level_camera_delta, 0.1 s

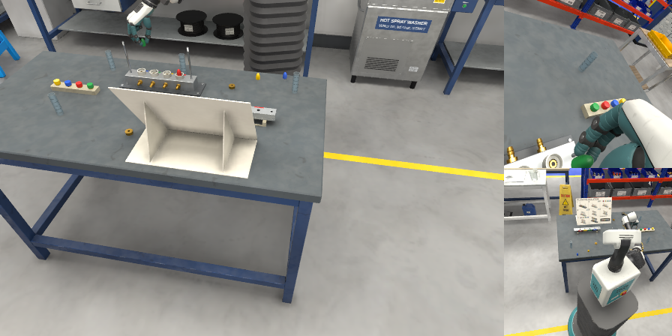R -429 621 1318, -2 100 0, -85 -2 -52, 10, tips 15 33 124, 24 58 125, 6 59 125, -10 43 56, -22 42 51. Base. Camera 1663, 1 71 70, 100 -1 0

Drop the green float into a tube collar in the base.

R503504498500498500490t501513496i499494498m500492497r500499500l500500500 B500500500
